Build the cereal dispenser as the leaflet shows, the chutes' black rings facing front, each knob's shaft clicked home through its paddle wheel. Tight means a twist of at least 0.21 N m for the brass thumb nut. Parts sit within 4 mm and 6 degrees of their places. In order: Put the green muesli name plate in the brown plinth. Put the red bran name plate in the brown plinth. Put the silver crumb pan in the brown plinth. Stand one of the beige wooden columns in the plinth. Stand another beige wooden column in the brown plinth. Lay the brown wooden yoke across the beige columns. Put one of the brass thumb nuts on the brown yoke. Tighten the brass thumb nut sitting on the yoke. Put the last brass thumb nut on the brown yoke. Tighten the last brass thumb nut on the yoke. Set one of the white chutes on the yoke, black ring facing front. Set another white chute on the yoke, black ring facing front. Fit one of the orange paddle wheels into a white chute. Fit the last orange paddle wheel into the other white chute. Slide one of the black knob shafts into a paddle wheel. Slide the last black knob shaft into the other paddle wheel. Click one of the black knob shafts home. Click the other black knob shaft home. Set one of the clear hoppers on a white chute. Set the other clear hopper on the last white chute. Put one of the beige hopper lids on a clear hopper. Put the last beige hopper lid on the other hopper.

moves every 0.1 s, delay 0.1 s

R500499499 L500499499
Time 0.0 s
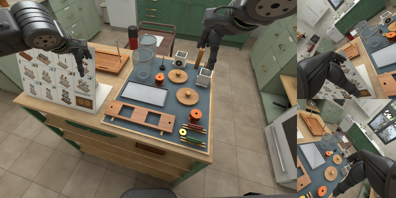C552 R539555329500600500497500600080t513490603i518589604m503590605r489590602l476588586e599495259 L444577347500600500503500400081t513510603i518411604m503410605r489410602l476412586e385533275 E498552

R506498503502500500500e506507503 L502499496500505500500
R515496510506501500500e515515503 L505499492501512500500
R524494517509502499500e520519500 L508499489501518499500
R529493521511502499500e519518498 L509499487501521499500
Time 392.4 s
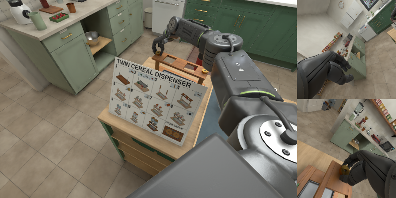C552 R514614421501600500433501574022t511522604i521556605m505556605r492534548l482534543e556557336 L360545295490593536500536407016t513475605i520447605m505446606r492466555l482467550e378538189 E467552

R500499498500522501500t505532485m500485493r500501499l500501499
R500498498500522500500t505529488i497485495m500486494
R500498498500522500500t506531486i497484494m500485493
R500498498501522500500t506535483i497482493m500483492r499501499
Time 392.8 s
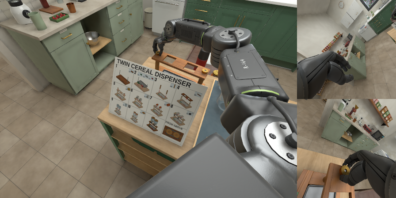C552 R515614421500600499453501588022t512522604i520556605m505557605r492535547l482535542e559554336 L360545295490593536500536407016t513475605i520447605m505446606r492466555l482467550e378538189 E467552

R500498498501523500500m500484492
R500498498501523500500t506535483m499483492e492488502 Le500500501
R500498498500523500500m498483492r500501500
R500498498500522500500
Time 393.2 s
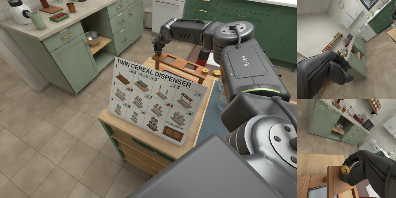C552 R514613421501600500476500597022t512522604i521556605m505557605r491536547l482535542e558550336 L360544295490593536500536407016t513475605i520447605m505446606r492466555l482467550e378538189 E467552

R500498499500522500500t507538480i496479492m499481491
R500498499500523500500t508539478i496478491m500480490
R501498499500523500500t506534484i498481493m501484493
R501498498500523500500t505533484i499482493
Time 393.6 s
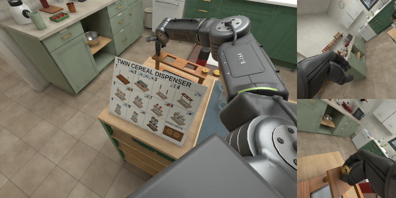C552 R515613421500600500501500600022t514522604i518557605m505556605r491536547l482535542e555548336 L360544295490593536500536407016t513475605i520447605m505446606r492466555l482467550e378538189 E467552

R500498498500522500500t503537481i499479492m500483492
R500498498500522500500t504540478i497477491m499481491
R500498498500522500500
R500498498501523500500i497478491m499480490
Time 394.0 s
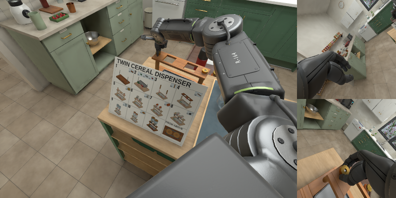C552 R515613421500600499525501597022t513522604i518557605m504556605r491536547l482535542e550548337 L360544295490593536500536407016t513475605i520447605m505446606r492466555l482467550e378538189 E467552

R501499498501523500500t503534484i499481493m501484493
R501498498500523500500t503531486i499483494m500486493e473503500
R500498498500522500500t504535483i498481493m498483492
R500498498500522500500t504534484m498484493
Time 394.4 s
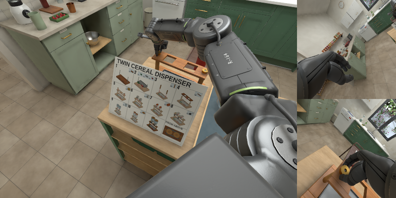C552 R515613421500600500548500588022t513522604i520557605m505557605r491536547l482535542e543549338 L360545295490593536500536407016t513475605i520447605m505446606r492466555l482467550e378538189 E467552

R500498499500522500500t503529488i498484495m500486494
R501499499500521500500t504532485i497482494m500484493
R501499498500516500500t504531486i497483494m500485493
Rt506535483i497482493m499483492
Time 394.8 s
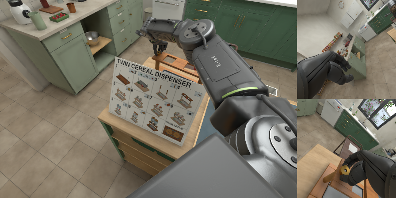C552 R515614421500600500566500575022t511522604i521556605m505557605r491536547l482535542e534552337 L360545295490593536500536407016t513475605i520447605m505446606r492466555l482467550e378538189 E467552

Rt507538480i496479492m500481491
Rt507537481i496480492
Rt506530487i497484494m500485494
Rt505529487m499486494
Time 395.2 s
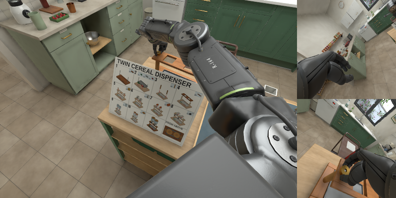C552 R515614421500600500569500572022t512522604i520556605m506557605r491536547l482535542e533553337 L361545295490593536500536407016t513475605i520447605m505446606r492466555l482467550e378538189 E467552

Rt503523492i498488496m499489496
Rt501508498i499496499m501496499
Rt499500500i499500500m501500500
Rt500499500i500501500m501501500
Rt500499500i500501500m500501500
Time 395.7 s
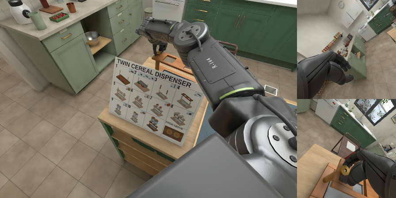C552 R515613421500600500569500572027t512520604i520559605m506559605r491536547l482535542e533553337 L360545295490593536500536407016t513475605i520447605m505446606r492466555l482467550e378538189 E467552

Rt500498500i500502500m500502500
Rt500494500i500505500m500505500r500499501l500500501
Rt500492500i500509500m500509500l501498502
Rt500495500i500506500m500506500r500498505l500499503
Ri500501500m500501500r500499503l501498505
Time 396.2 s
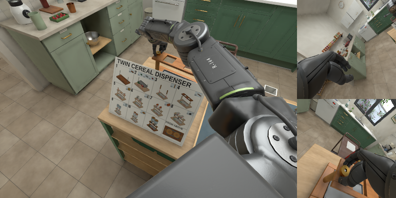C552 R515613421500600500569500572040t512513604i520566605m506566606r492535548l482534544e533553337 L360545295490593536500536407016t513475605i520447605m505446606r492466555l482467550e378538189 E467552

Ri500499500r500498504
Rr500498503l500500503
Rl500500502
Rr500500502
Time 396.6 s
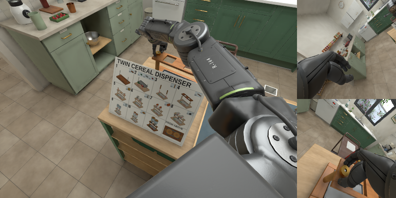C552 R515613421500600500569500572041t512512604i520566605m506565605r492532553l482533549e533553337 L360545295490593536500536407016t513475605i520447605m505446606r492466555l482467550e378538189 E467552

hold
Rr500501501l500500501
Rr500501501
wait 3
R502499499
hold
hold
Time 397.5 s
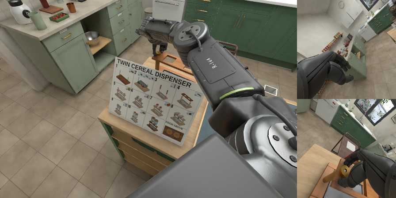C552 R515613421500600500569500572040t512512604i520566605m506565605r492534555l482533550e533553337 L360545295490593536500536407016t513475605i520447605m505446606r492466555l482467550e378538189 E467552

hold
R502490498
R502483497
R502483497
R501490497500497500500
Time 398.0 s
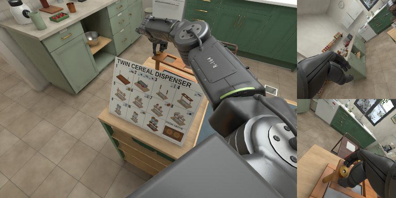C552 R515611421500600500569500572040t512512604i520566605m506565605r492534555l482533550e534550337 L360545295490593536500536407016t513475605i520447605m505446606r492466555l482467550e378538189 E467552

R501495498500482500500
R501498499500465500500e540485500
R502499498500452500500
R502499497500446500500
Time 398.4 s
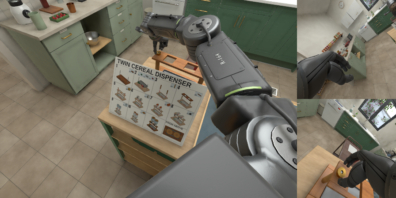C552 R515609421501600500551500586040t512512604i520566605m506565605r492534555l482533550e545546337 L361545295490593536500536407016t513475605i520447605m505446606r492466555l482467550e378538189 E467552

R502499497500444501500
R501499498501443501500
R501498499501442501500
R501498500501442501500
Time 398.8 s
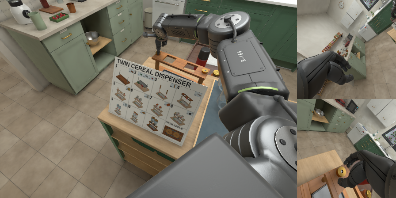C552 R514609421501600499493501600040t512512604i520566605m506565605r492534555l482533550e558547336 L360545295490593536500536407016t513475605i520447605m505446606r492466555l482467550e378538189 E467552

R501498500501442501500
R502498501501445501500
R501500500502460502500
R500502498502476502500
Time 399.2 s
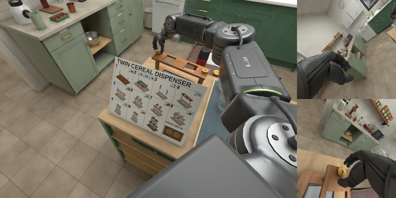C552 R515609421501600499437502578040t512512604i520566605m506565605r492534555l482533550e556555336 L360545295490593536500536407016t513475605i520447605m505446606r492466555l482467550e378538189 E467552

R500505497
R501507498
R501510498
R501511498500500500500
